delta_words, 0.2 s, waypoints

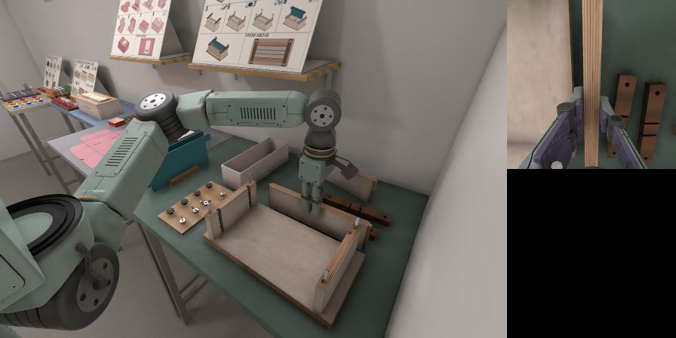R 130 408 458, 0 100 0, 62 0 78, 17. Base. Camera 478, -3 54 84, 100 5 0

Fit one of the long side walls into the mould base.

R right 1 up 6 close 17 B500500500
